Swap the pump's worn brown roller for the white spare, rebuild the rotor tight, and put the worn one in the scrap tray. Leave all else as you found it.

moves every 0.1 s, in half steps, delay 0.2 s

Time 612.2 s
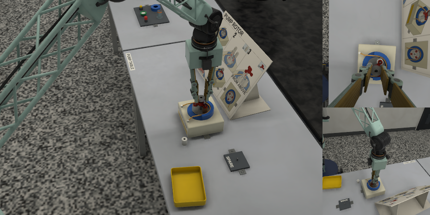C543 R529748534500600500595500530028e464592467

R500500500500416500500
R500500500499416498500
R500500500499416498500
R500500500500416500500
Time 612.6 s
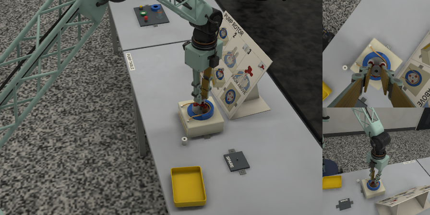C543 R529748534500600500566500575028e464592467

R500500500500416500500
R500500500500416500500
R500500500499416498500
R500500500500416500500
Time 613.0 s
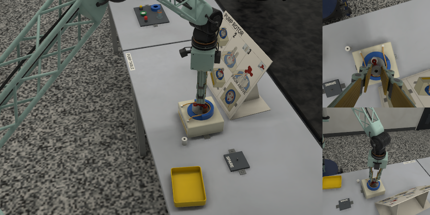C543 R529748534500600500511500599028e464592467

R500500500500416500500
R500500500500418500500
R500500500500416500500
R500500500500416500500
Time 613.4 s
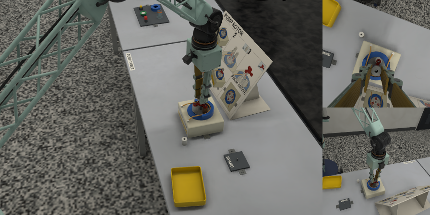C543 R529748534500600500451500587028e464592467

R500498500500416500500
R500498500500416500500
R500498500500416500500
R500498500500416500500
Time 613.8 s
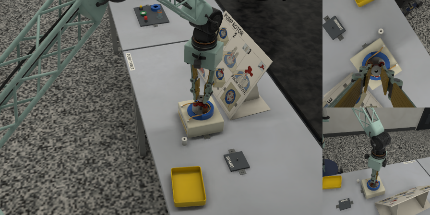C543 R529748534500600500409500543028e464592467

R500498500500416500500
R500496500500416500500
R500496500500416500500
R500496500500416500500
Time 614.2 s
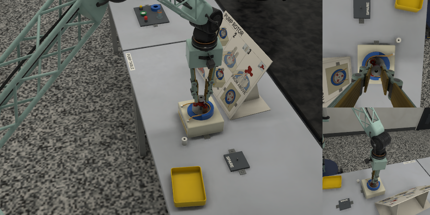C543 R529748534500600500402500482028e464592467

R500496500500416500500
R500496500500416500500
R500494500500416500500
R500494500500416500500
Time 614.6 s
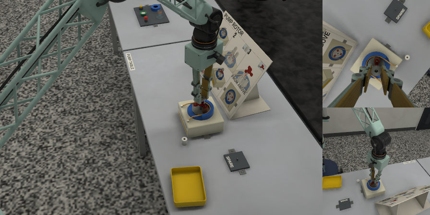C543 R529748534500600500436500423028e464592467

R500494500500416500500
R500494500500436500500
R500494500500468500500
hold
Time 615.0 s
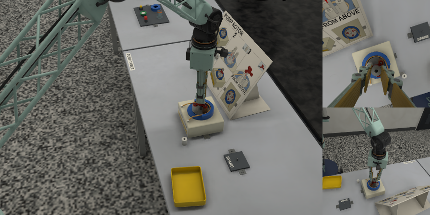C543 R529748534500600500485500401028e464592467

hold
R500494500500500500513
hold
hold
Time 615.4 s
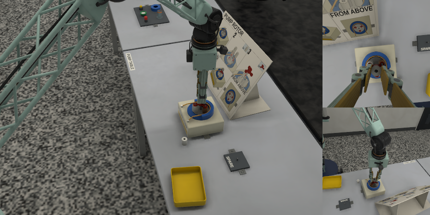C543 R529748534500600500499500400028e463592467

hold
R499504498500506500500
R499502498500534500500
R500500500500566500500
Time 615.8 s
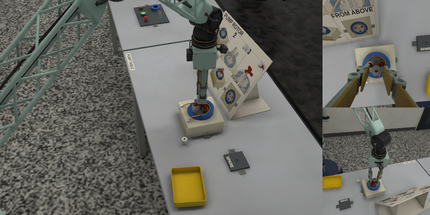C543 R530747534500600500499500400041e463592467

R500502500500582500500
R500502500500584500500
R500500500500584500500
R500500500500584500500
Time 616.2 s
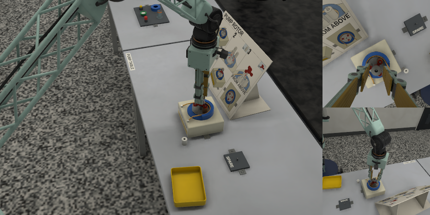C543 R529747534500600500447500415041e463592467

R500500500500584500500
R500500500500584500500
R500502500500584500500
R500502500500584500500
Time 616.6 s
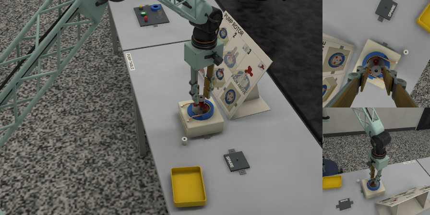C543 R530747534500600500411500455041e463592467

R500500500500584500500
R500500500500584500500
R500500500500584500500
R500502500500584500500
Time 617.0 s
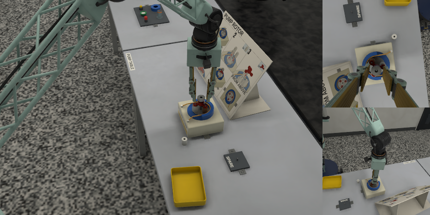C543 R530748534500600500401500515041e464592467

R500500500500584500500
R498500501500584500500
R500500500500584500500
R500500500500584500500
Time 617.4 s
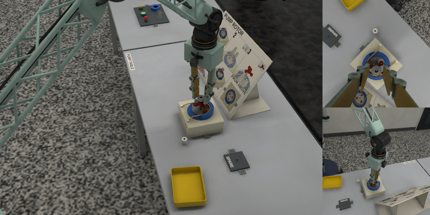C543 R530748534500600500428500570041e464592467

R500500500500582500500
R500502500500584500500
R500502500500584500500
R500500500500584500500
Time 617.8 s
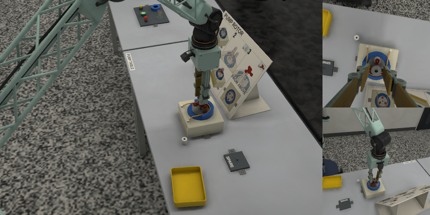C543 R529748534500600500482500598041e463592467

R500500500500582500500
R500500500500584500500
R500502500500584500500
R500500500500584500500
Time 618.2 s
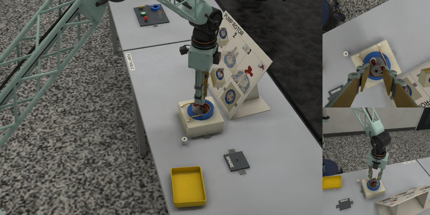C543 R529748534500600500549500587041e464592467

R500500500500584500500
R500500500500584500500
R500500500500584500500
R500500500500584500500
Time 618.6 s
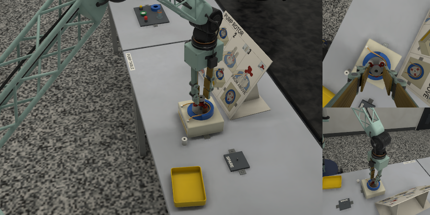C543 R529748534500600500591500542041e464592467

R500500500500584500500
R500500500500584500500
R500502500500582500500
R500502500500572500500
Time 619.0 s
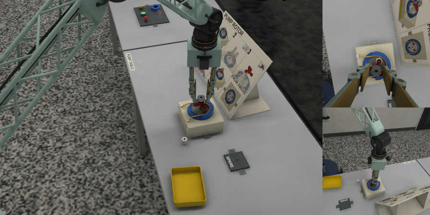C543 R529748534500600500598500481041e464592467

R500500500500542500500
R500500500500514500500
hold
R500500500
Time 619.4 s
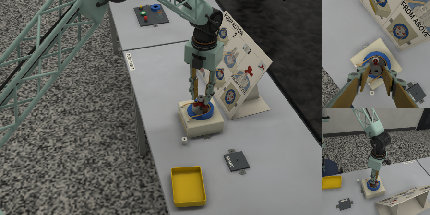C543 R529748534500600500586500449041e464592467

R500498500500500500460
hold
hold
hold
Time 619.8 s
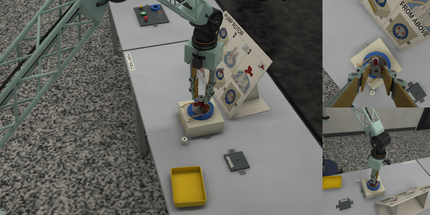C543 R529748534500600500586500449029e464592467

hold
hold
R500502500500488500500
R500502500500458500500
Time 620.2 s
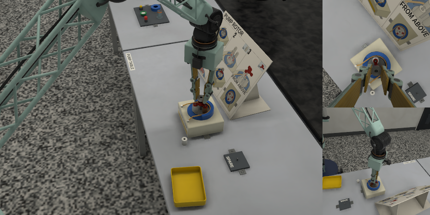C543 R529748534500600500586500449028e464592467

R500502500500430500500
R500502500500418500500
R500502500500416500500
R500502500500416500500
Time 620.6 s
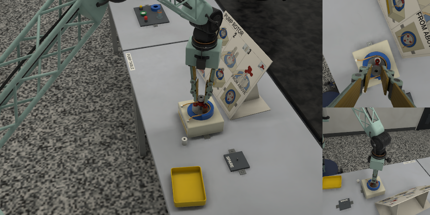C543 R529748534500600500599500490028e464592467

R500502500500416500500
R500502500500416500500
R500502500500416500500
R500502500500416500500
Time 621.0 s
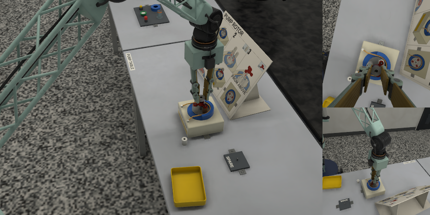C543 R529748534500600500590500543028e464592467

R500502500500416500500
R500502500500416500500
R500500500500416500500
R500500500500416500500
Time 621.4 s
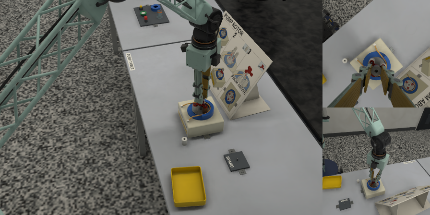C543 R529748534500600500549500587028e464592467

R500500500500416500500
R500500500500416500500
R500500500500416500500
R500500500500416500500
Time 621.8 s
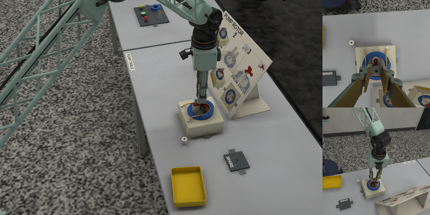C543 R529748534500600500482500598028e463592467

R500500500500416500500
R500500500500416500500
R500500500500416500500
R500498500500416500500
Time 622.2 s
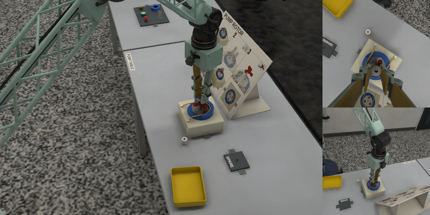C543 R529748534500600500428500569028e463592467

R500498500500416500500
R500498500500416500500
R500498500500416500500
R500498500500416500500
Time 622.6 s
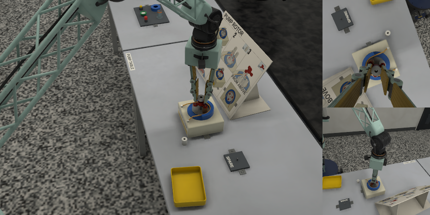C543 R529748534500600500402500522028e463592467

R500496500500416500500
R500496500500416500500
R500496500500416500500
R500496500500416500500
